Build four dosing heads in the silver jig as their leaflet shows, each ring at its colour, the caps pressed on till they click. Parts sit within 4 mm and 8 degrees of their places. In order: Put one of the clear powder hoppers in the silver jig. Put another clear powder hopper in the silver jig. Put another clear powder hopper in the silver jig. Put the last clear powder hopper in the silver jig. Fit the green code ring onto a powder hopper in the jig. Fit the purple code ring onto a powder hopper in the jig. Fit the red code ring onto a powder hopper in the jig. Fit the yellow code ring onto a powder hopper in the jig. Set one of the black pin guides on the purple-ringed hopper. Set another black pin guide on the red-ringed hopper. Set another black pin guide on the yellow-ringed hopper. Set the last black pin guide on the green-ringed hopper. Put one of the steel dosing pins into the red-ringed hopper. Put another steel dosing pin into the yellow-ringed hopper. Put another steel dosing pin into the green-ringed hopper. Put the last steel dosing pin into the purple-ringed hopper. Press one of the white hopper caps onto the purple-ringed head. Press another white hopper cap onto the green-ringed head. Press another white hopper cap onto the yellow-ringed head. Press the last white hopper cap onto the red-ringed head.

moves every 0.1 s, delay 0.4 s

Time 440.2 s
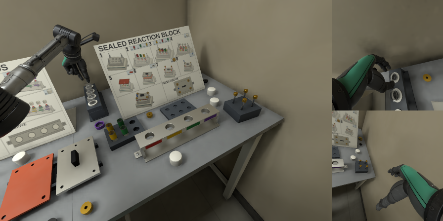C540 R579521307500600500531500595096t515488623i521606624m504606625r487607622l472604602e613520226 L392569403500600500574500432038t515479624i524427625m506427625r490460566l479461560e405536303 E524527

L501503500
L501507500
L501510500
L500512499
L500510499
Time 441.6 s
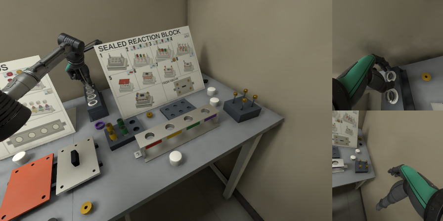C540 R579522307500600500531500595096t515488623i521606624m504606625r487607622l472604602e613520226 L392575404500600500574500432037t515479624i524428625m506427625r490460566l479461560e404538302 E524527

Lt502482494i499506497m499508496l500500497
Li499507498r500500497
Lt501486496i499508498r500500497l501499498
Lt500489497i499506499m500507498r500500497l501499498
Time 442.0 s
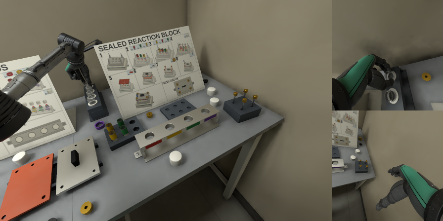C540 R579522307500600500531500595096t515488623i521606624m504606625r487607622l472604602e613520226 L392575404500600500574500432023t515473625i524436625m506434626r490460566l479461559e404538302 E524527

Lr500500497l501499498
Lr500499497l500500498
Ll500500498
hold
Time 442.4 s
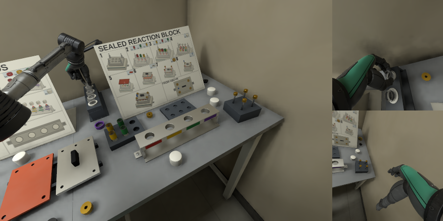C540 R579522307500600500531500595096t515488623i521606624m504606625r487607622l472604602e613520226 L392575403500600500574500432020t516470624i524436625m505435625r490460562l479460556e404538302 E524527

L500497499r500499498l500499498
L500492499
L500484500e501491501
L501477500t499489497r500499499l500499499
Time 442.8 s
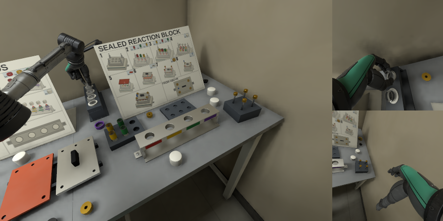C540 R579522307500600500531500595096t515488623i521606624m504606625r487607622l472604602e613520226 L392575403500600500574500432020t516470624i524436625m505435625r490460559l479460553e404538302 E524527

L500470500
L500465500
L504463495
L512463485
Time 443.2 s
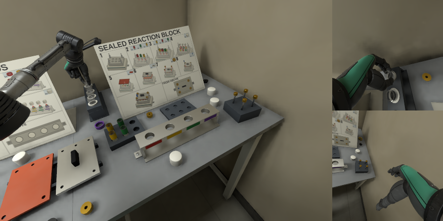C540 R579521307500600500531500595096t515488623i521606624m504606625r487607622l472604602e613520226 L392572403500600500574500432020t516470624i524436625m505435625r490459557l478459552e404537302 E524527

L519466474500501500500
L526472465500503500500t501487496i499506498m501508497r499499500
L531479458500506500500t501485496i499507498m500509497
L533483456499510500500t501483495i499508498m500510496
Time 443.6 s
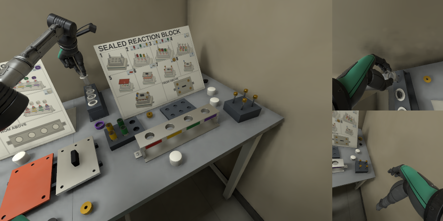C540 R579521307500600500531500595096t515488623i521606624m504606625r487607622l472604602e613520226 L393559403500600500574500432020t515471624i524436625m505435625r490458556l478458551e406532303 E524527

L534485456499512499500
L536488456499512499500
L539491458499512499500
L543493461498512499500e491497490
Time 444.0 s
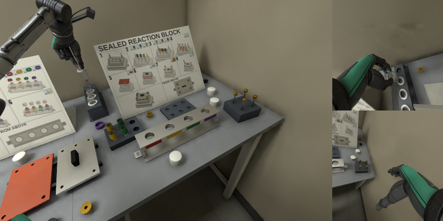C540 R579521307500600500531500595096t515488623i521606624m504606625r487607622l472604602e613520226 L403548390499600501571501430020t515471624i523436625m506435625r490457556l478458551e397532297 E524527

L546496465498512500500e495495495
L548499468499512500500e501497500
L551503473499512499500
L554506477499513499500
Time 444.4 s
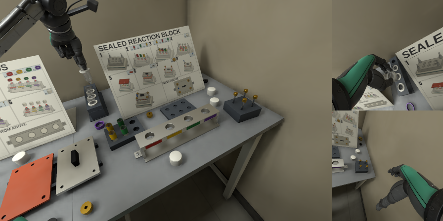C540 R579521307500600500531500595096t515488623i521606624m504606625r487607622l472604602e613520226 L417543373499600502559502419020t515471624i524437625m506435625r490457556l478458551e389532289 E524527

L555508481499513500500
L555510485499512500500t501485496i499506498m500508497
L555511488499512499500t502483495i499507498m500509497
L555513490499512499500t502485496i499506498m500508497e523501520
